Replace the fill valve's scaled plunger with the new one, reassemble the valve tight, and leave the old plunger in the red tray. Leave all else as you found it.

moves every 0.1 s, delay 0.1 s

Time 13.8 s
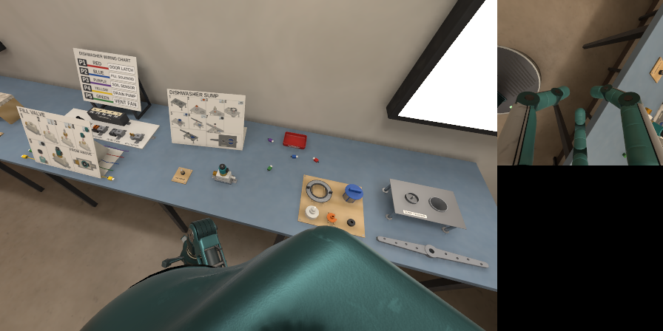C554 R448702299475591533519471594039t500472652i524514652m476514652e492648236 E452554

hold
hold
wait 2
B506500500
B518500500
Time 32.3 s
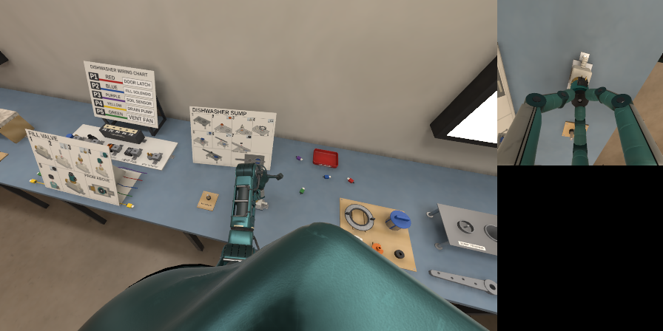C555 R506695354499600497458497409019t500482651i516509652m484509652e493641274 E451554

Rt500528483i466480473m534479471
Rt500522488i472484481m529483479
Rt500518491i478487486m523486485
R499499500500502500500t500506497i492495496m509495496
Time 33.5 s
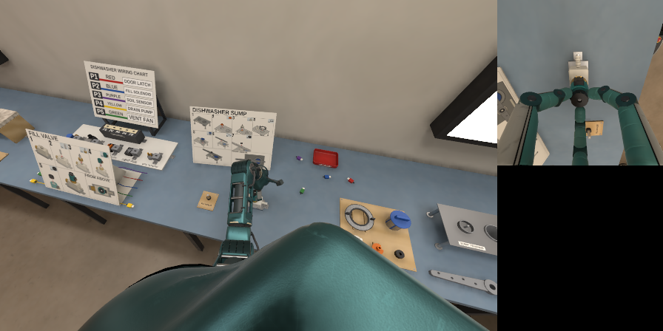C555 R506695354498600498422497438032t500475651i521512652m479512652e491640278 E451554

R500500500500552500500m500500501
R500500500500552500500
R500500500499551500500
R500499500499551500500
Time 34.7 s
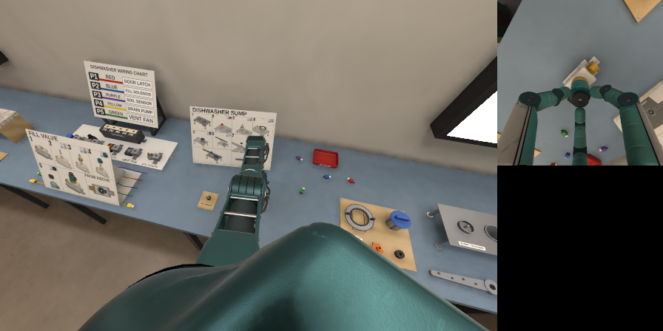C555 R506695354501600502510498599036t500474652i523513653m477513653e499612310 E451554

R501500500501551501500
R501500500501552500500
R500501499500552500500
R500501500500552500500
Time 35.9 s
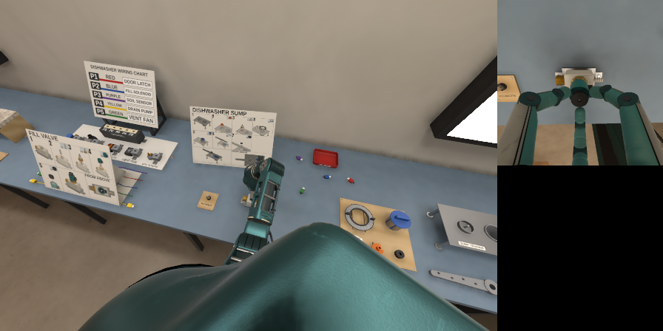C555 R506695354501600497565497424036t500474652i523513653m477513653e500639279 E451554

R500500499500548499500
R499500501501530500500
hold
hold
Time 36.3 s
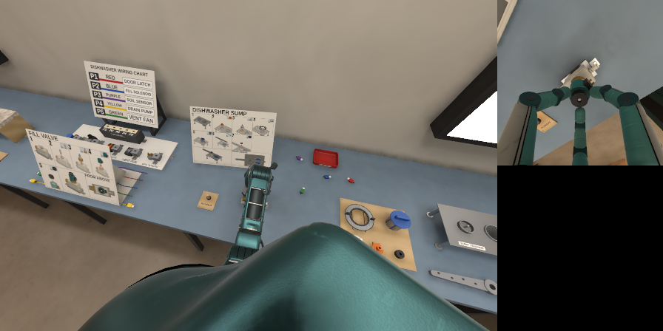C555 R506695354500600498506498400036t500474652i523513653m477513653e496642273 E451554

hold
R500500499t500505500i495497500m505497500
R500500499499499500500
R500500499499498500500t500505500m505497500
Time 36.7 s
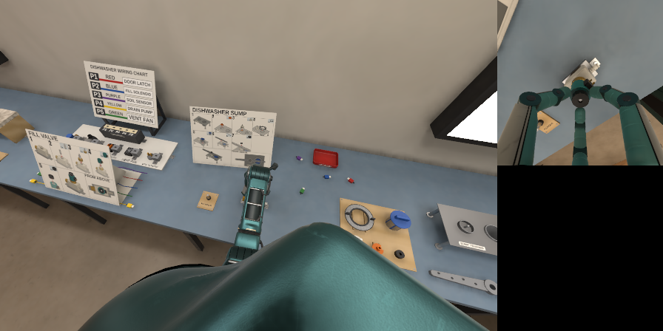C555 R506695354500600498505498400034t500475652i522513653m478513653e495642273 E451554

R500500500500498500500t500505500i495497500m505497500
R500500500500496500500t500502500i495497500m501499499
R500500500500490500500t500501500i499499500m502499499
R500501500500474500500t500512494i485491491m517490490
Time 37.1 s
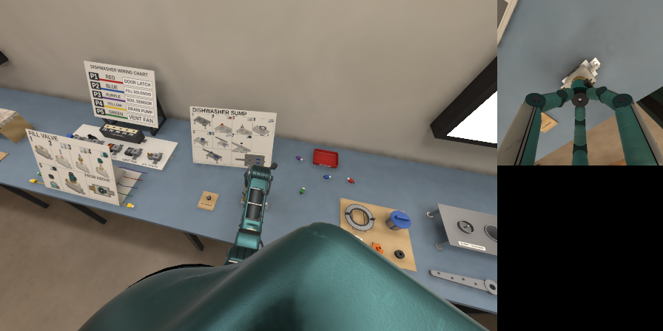C555 R506695354500600498509498400024t500480653i517510653m482510653e496642273 E451554

R500500500500458500500t500522488i474485482m528484482
R500500500500450500500t500525486i471483478m531482478
R500499500500448500500t500527484i468482475m533481475
R500499500500448501500t500529482i466480472m535480472
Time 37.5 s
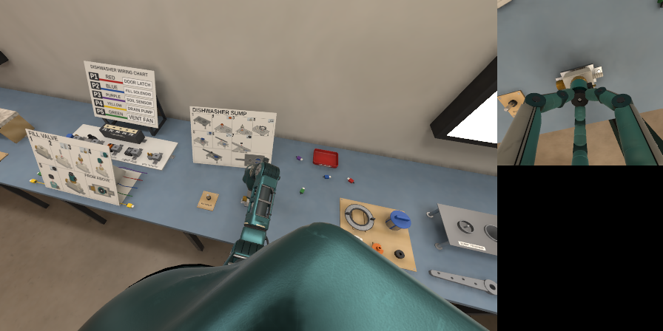C555 R506695354502600498559497420020t500481652i516509652m484509652e499640277 E451554

R500499500499448501500t500531480i465479470m536479470
R500499500499449500500
R499499500500449500500
R499499500500449500500
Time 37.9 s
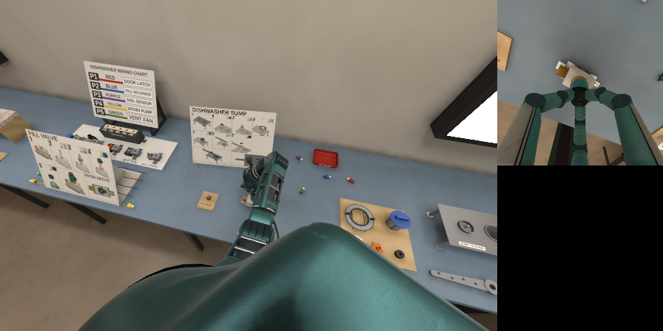C555 R506695354503600499599497485019t500481652i515509651m485509652e503632288 E451554

R499499500499449500500
R499499500499448500500
R499499500499448500500
R499499499500449500500
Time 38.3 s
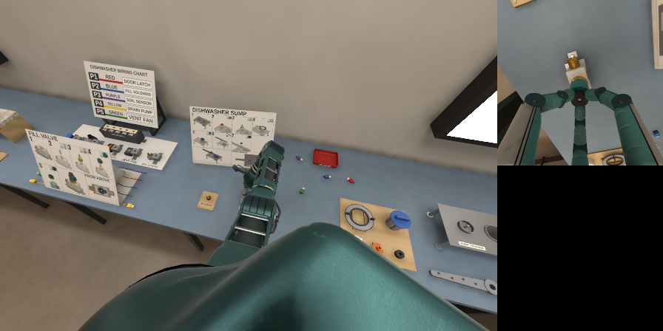C555 R506695354502600501581497558019t500481652i515509651m485509652e504621301 E451554

R499499499500449500500
R500499499499448500500
R500499499499448500500
R500499499500449500500
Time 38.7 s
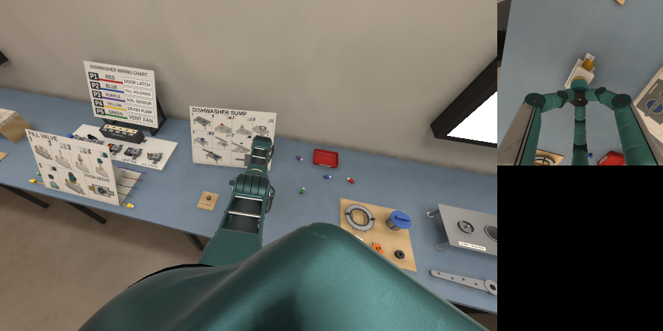C555 R506695354500600502517498598019t500481652i515509651m485509652e500611310 E451554

R500499499501449499500
R500499499501448499500
R500499499500448499500
R500499499500449500500i465479471m535478471
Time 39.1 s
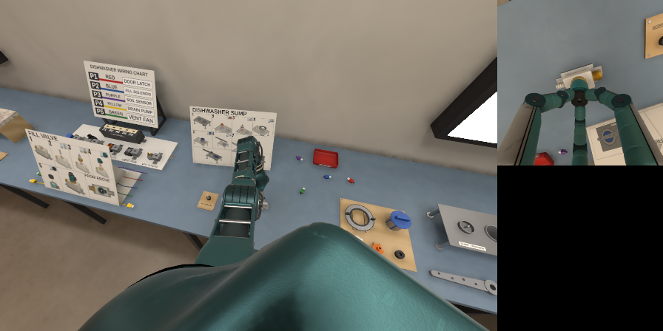C555 R506695354498600501444498582019t500481652i515509651m485509652e493620304 E451554

R500499499501449500500
R501499499502448500500
R501499499501448500500i466479471m535478471
R501499499501448499500i466479471m535478471
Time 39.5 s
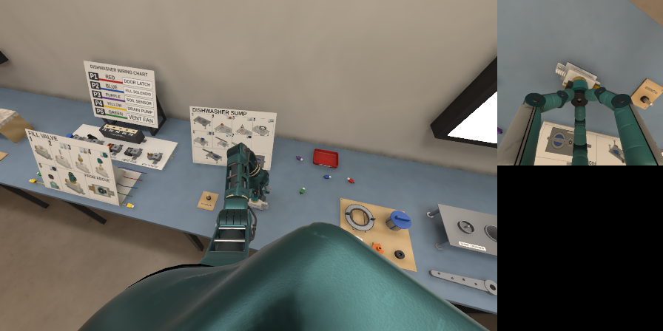C555 R506695354497600499402497520019t500481652i515509651m485509652e490631292 E451554

R501499499501448500500i466479471m535478471
R501499499501448501500i466479471m535478471
R501499500502448501500i466479471m535478471
R501499500502448501500i466479471m535478471
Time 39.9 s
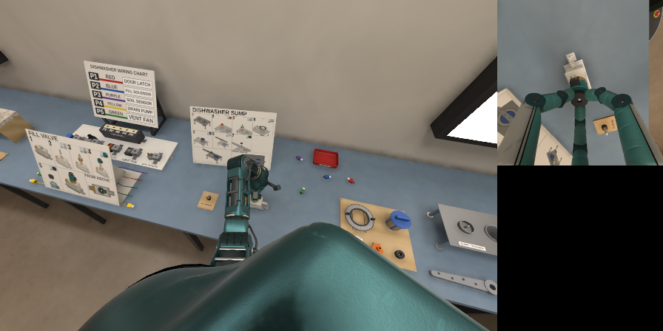C555 R506695354498600497416497446019t500481652i515509651m485509652e491639280 E451554

R501499500502452500500i466479471m535478471
R501499501502470500500i466478470m535478471
Ri466478470m534478471
Ri466478470m534478471
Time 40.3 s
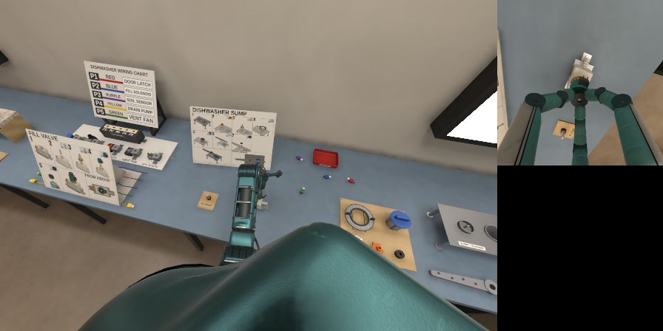C555 R506695354500600497466497406019t500481652i515509651m485509652e493642274 E451554

R501498501501500500500i466478470m534478471
Ri466478470m534478471
Rt500524487i473483480m527482481
R501499501501501501500t500509496i490493495m510493495
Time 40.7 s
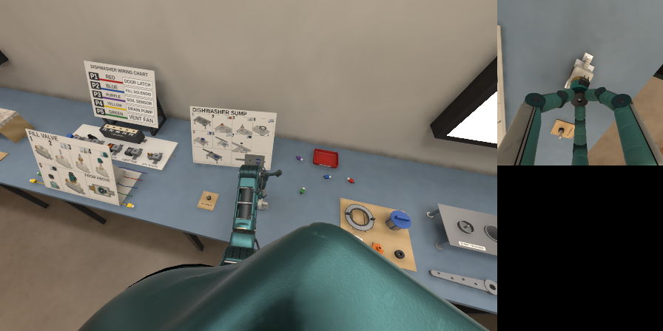C555 R506695354500600497467498406019t500481652i515509651m485509652e493642273 E451554

R501499501500502501500t500499500i501500500m500500501
R500499501500504500500t500499500m499500500
R500499501500508500500t500499499i501501499m499500499
R500500500500525500500t500498500i501501500m499501499
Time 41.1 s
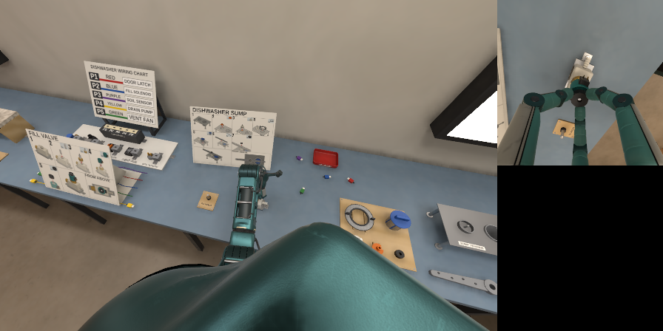C555 R506695354499600497463497407024t500479652i517510652m482510653e493642274 E451554

R500500500500542499500t500496500i504503500m496502499
R500500500500550499500t500495500i505503500m495503499
R499500500501552499500i504502500m496502500
R499500501501552499500t500499501
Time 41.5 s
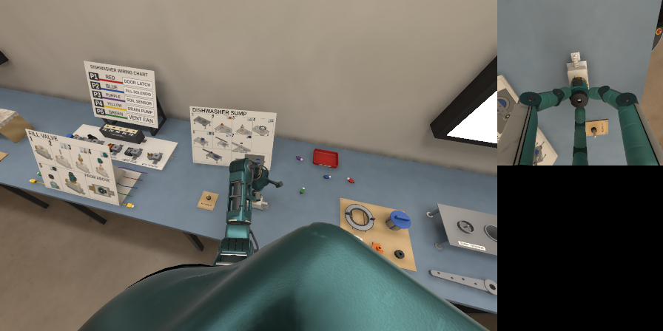C555 R506695354498600498416498446033t500474652i521512652m478512652e491640278 E451554

R500500501500552500500
R500499501500551500500
R500499500500551500500
R500500500499551500500
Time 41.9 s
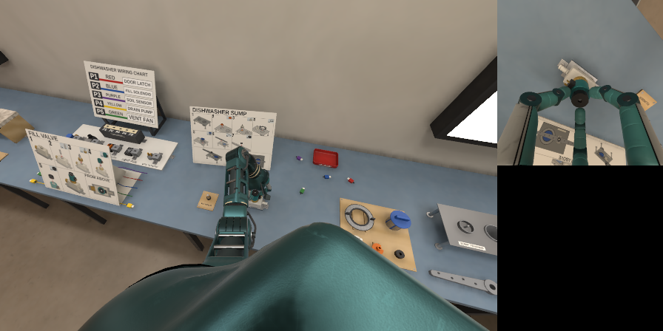C555 R506695354498600501402498521035t500474653i522513652m477513652e490633290 E451554

R500500500499552500500
R500499500500552500500
R500499500500552500500
R501499500500551500500
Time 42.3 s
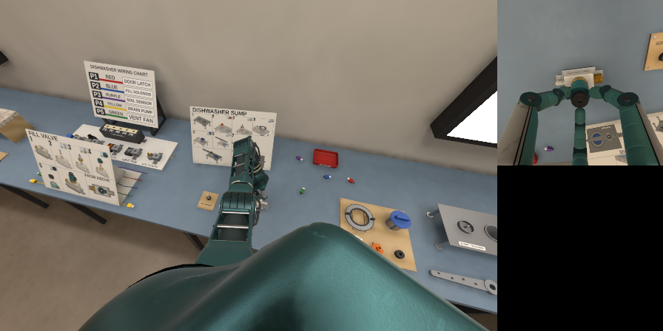C555 R506695354499600502445498584035t500474653i522513652m477513652e493622303 E451554

R501499500500551500500
R501500500500552500500
R500500500500552500500
R500500500501552500500
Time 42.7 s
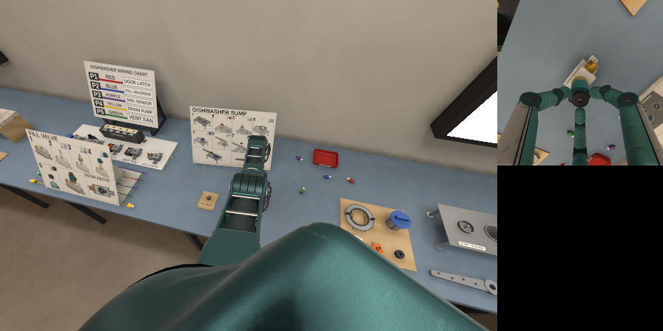C555 R506695354501600501520498598035t500474653i522513652m477513652e499612310 E451554

R501500500501551500500
R501500499501551501500
R500500500501552501500
R500501500500552500500
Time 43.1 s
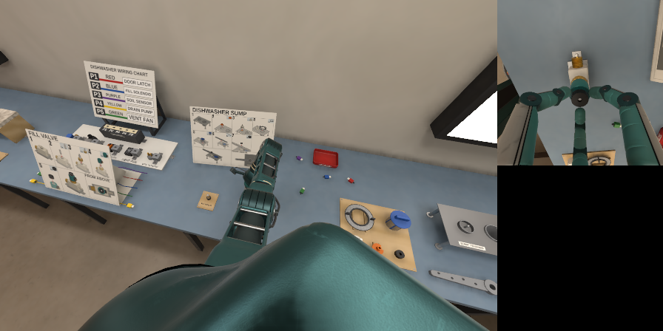C555 R506695354502600501583498556035t500474653i522513652m477513652e504620303 E451554

R500500500500551500500
R500500499501551500500
R500500499501552500500
R500500499501552500500
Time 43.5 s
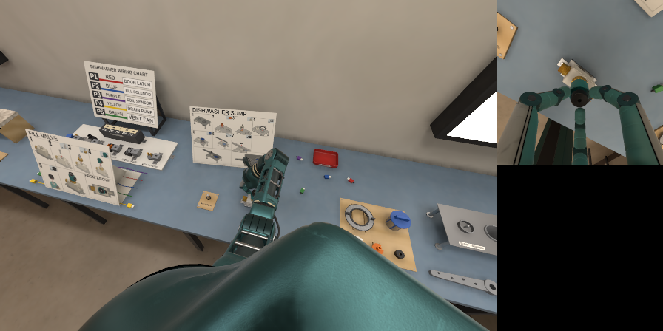C555 R506695354503600499598497482035t500474653i522513652m477513652e504631290 E451554

R500501499500551500500
R499501499500551500500
R499500500501552499500
R500500500501551499500
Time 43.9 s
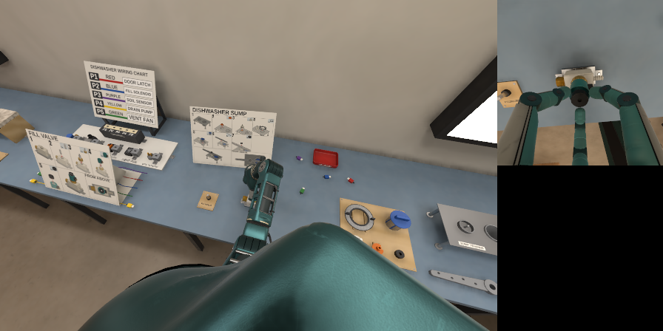C555 R506695354501600497557497418035t500474653i522513652m477513652e500639279 E451554

R499500500500547499500
R499500500501530500500
R499500500501511500500
hold
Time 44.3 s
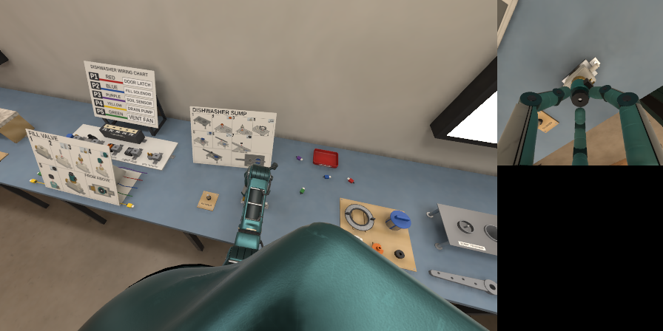C555 R506695354500600498505498400035t500474653i522513652m477513652e496642273 E451554

hold
Rt500504500i499499501m501499501
R500500499499499500500t500506500i497498501m503498501
R500500499499498500500t500506499i496498500m504498500
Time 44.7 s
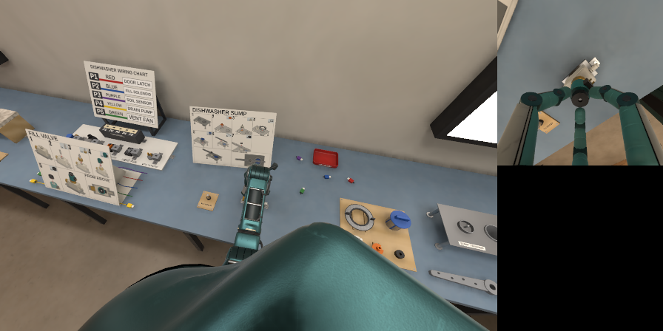C555 R506695354500600498505498400034t500476653i522513653m477513653e495642273 E451554

R500500500500497500500t500506500i495497500m505497500
R500500500500495500500t500501500i495497500m505497500
R501500500500490500500i495497500m505497500
R500500499500475500500t500503499i498499499m501499499
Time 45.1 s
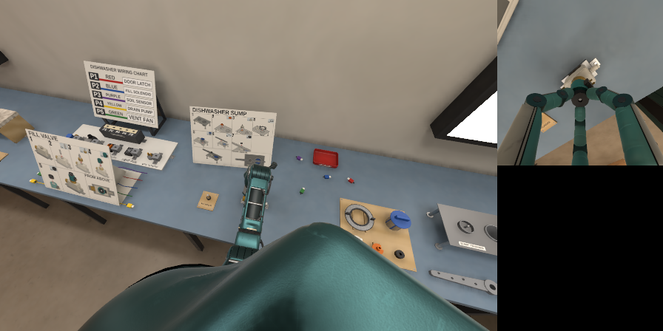C555 R506695354500600497512497401025t500479654i517510653m482510653e496642273 E451554

R500500499500458500500t500516493i485491491m515491491
R500501500500450500500t500528485i471483479m529483479
R500500500499448501500t500535478i463478468m537479469
R500499499499448501500t500533479
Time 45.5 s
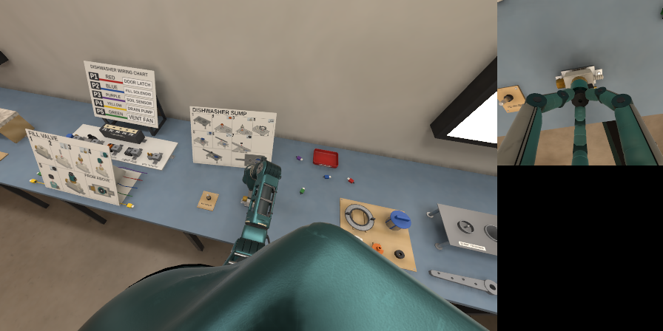C555 R506695354502600498567497426020t500481652i516509652m484509652e499640277 E451554

R501499500500448501500m535479471
R501499500500449501500
R501499500499449500500
R501499500499448500500
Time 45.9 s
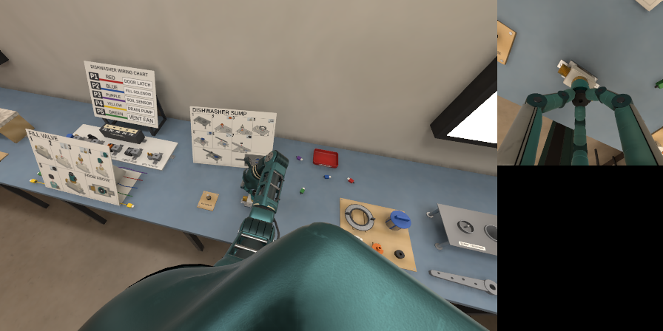C555 R506695354502600500600498494019t500482652i516509652m485509651e504633288 E451554

R501499500499448500500
R501499501499449500500
R500499501499449500500
R500499501500448499500
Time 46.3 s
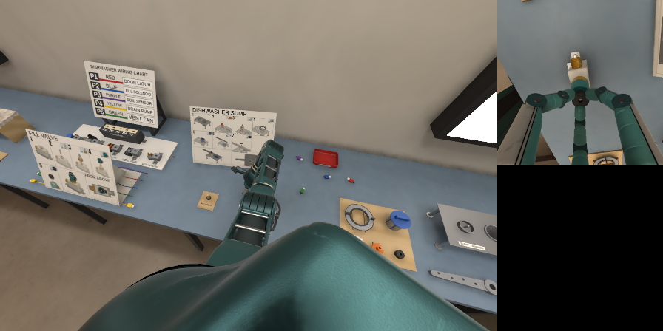C555 R506695354501600501576498565019t500482652i516509652m485509651e504621301 E451554

R500499500500448499500
R500499500500448499500
R500499501499448499500
R500499501500448499500
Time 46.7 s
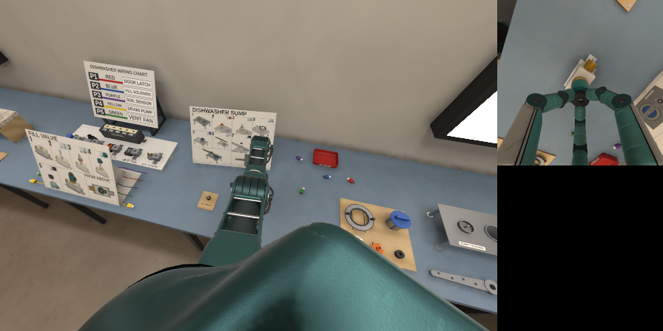C555 R506695354499600502508498600019t500482652i516509652m485509651e500613309 E451554

R499499500500448499500
R499499500500448499500
R499499500500448499500
R499499500501448499500
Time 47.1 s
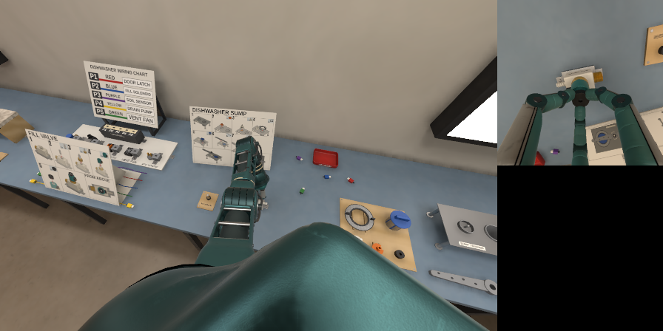C555 R506695354498600501436498577019t500482652i516509652m485509651e493620304 E451554

R499499500501448499500
R499499499501448499500
R499499499501448499500
R499499499501448500500
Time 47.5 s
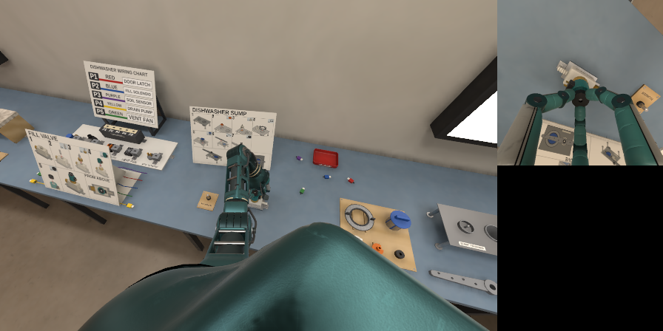C555 R506695354497600499401498510019t500482652i516509652m485509651e490631292 E451554

R499499499501448500500
R499499499501448500500i463478468
R500499498501448500500
R500499498501448500500
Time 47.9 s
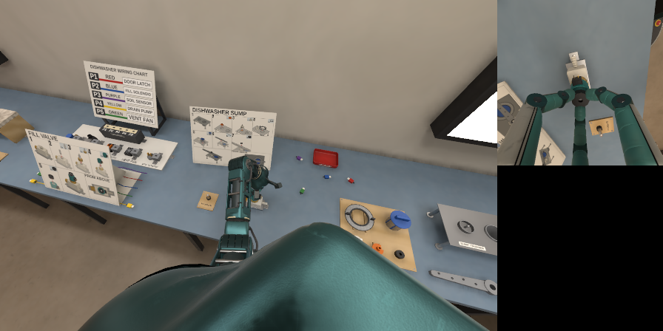C555 R506695354498600497422497438019t500482652i516509652m485509651e491639280 E451554

R500499499501452500500
R500499499502470500500
R501499499502489501500
hold
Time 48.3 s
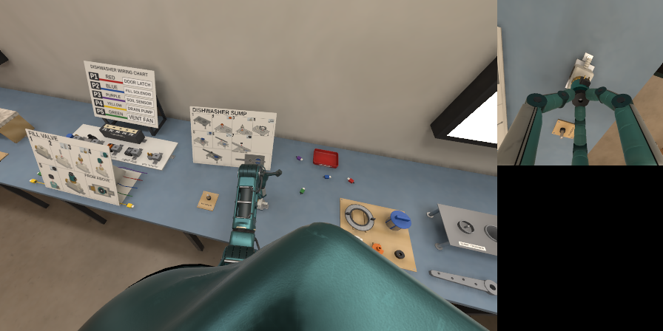C555 R506695354500600497467498406019t500482652i516509652m485509651e493642274 E451554

hold
R500499499500502500500t500525486i470482478m528484480
R501499499500503500500t500509496i489493494m510494495
R501499499500504500500t500499500i500500501m499500500
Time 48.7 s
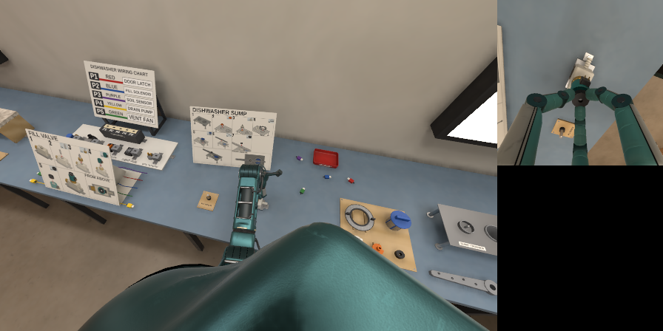C555 R506695354500600497466497406020t500482652i516509652m485509651e493642273 E451554

R501499499500508500500t500499500i501500500
R500500499500525500500t500499500i502501500m499500500
R500500499500542500500t500499499i502501499m499500499
R500500500501550499500t500496499i505503499m496502499
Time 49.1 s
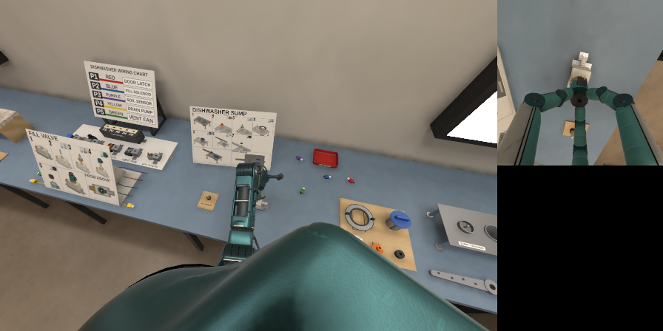C555 R506695354498600497442497418025t500478653i518510653m482510652e492641275 E451554

R500499501500552499500t500495499i505503500m495503500
R499499502500552499500t500496500m495503500
R499500502500552499500m498501501
R500500501500551500500
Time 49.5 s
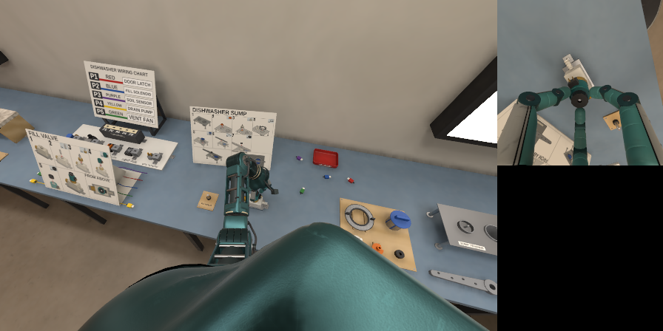C555 R506695354498600499402498482036t500474652i522513652m477513652e490637284 E451554

R500499500500551500500
R500499500500552500500
R500499500500552500500
R500500500499551500500
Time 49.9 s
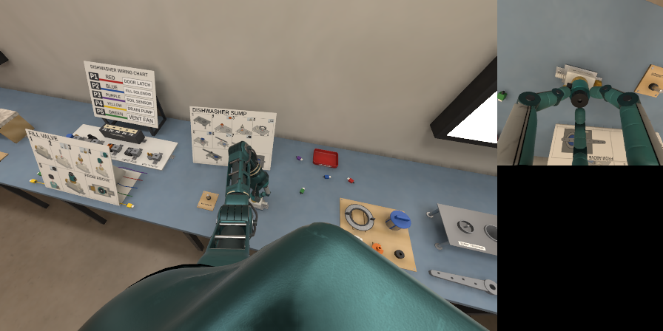C555 R506695354498600502418498557036t500473652i523513652m477513653e491628296 E451554

R501500501499551500500
R501499501500552500500
R501499500500552500500
R501499499500551500500
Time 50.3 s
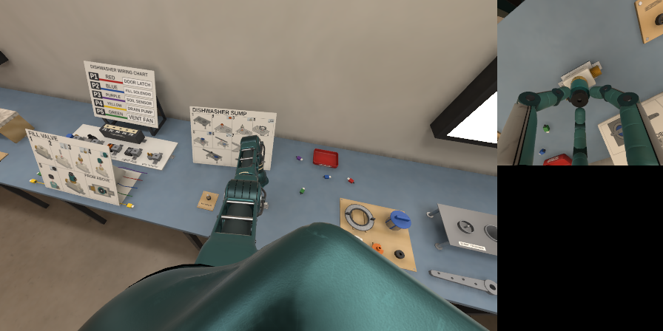C555 R506695354500600502481498598036t500473652i523513652m477513653e496616308 E451554

R500499500500551500500
R500501500500552500500
R501501500501552500500
R501500499501552500500
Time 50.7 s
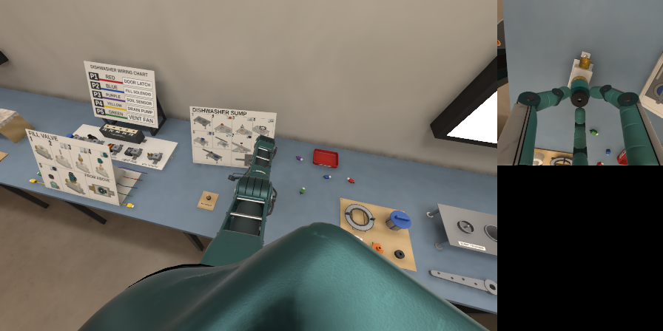C555 R506695354502600501555498583036t500473652i523513652m477513653e502614308 E451554

R500500499501551500500
R500500499501551500500
R500500499501552500500
R500501499500552501500
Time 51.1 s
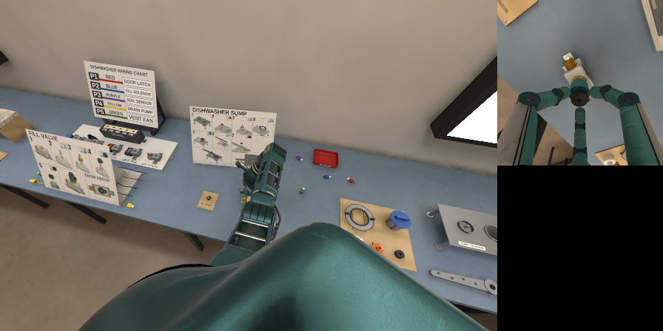C555 R506694354503600500598497521036t500473652i523513652m477513653e504626297 E451554

R500501500500552501500
R500500500501551500500
R500500499501551499500
R499500499500551499500
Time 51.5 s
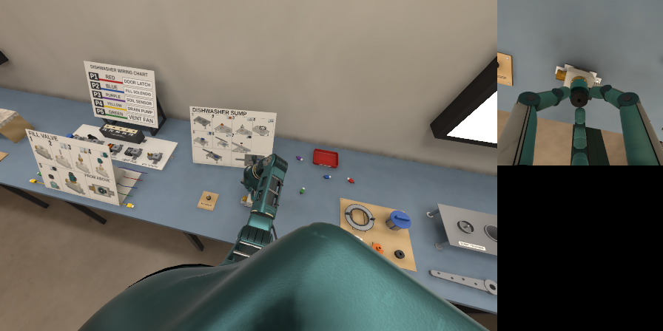C555 R506694354502600498584498446036t500473652i523513652m477513653e502636284 E451554

R499500499500551500500
R499500500501552500500
R499501500501548499500
R499500501501530499500
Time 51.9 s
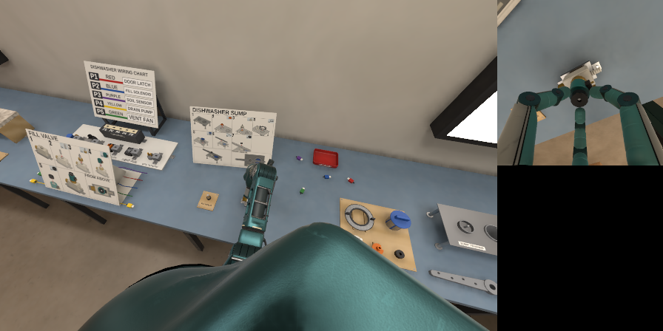C555 R506694354500600498522498403036t500473652i523513652m477513653e497641275 E451554

hold
hold
hold
hold
R500500499
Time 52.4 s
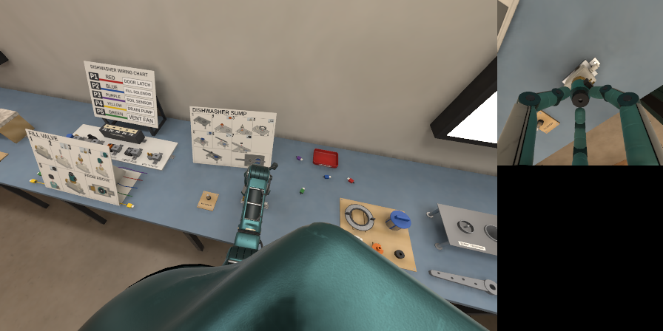C555 R506694354501600498505498400036t500473652i523513652m477513653e495642273 E451554

R500500498
hold
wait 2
Rt500504500i496498500m505497500
R500501501499499500500
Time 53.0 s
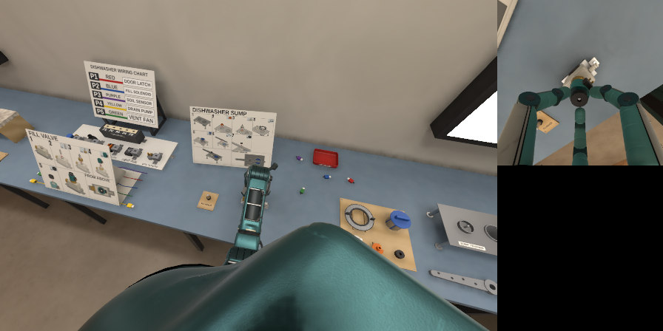C555 R506694354501600498505498400036t500473652i523513652m477513653e495642273 E451554

Rt500504500i496498500m505497500
R500500500500498500500t500504500i496498500m505497500
R500499500501495500500t500504500i496498500m505497500
R500499500500490500500t500504500i496498500m502499500
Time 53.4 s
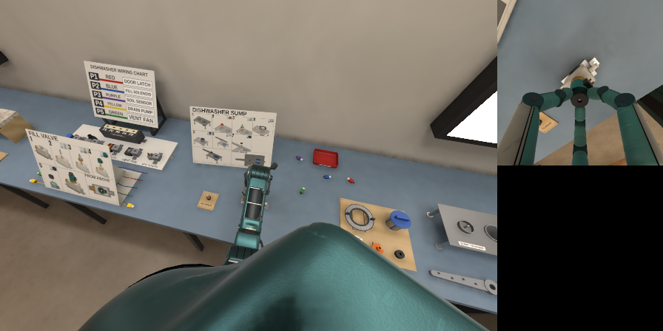C555 R506695354501600497507497400026t500478652i519511652m482510653e495642273 E451554

R500500500499474501500t500505497i492496496m509495495
R500500500499457501500t500517491i478487486m524486485
R500500500500450501500t500528483i466480473m535480472
R500499500501448501500t500530481i464479470m536479469
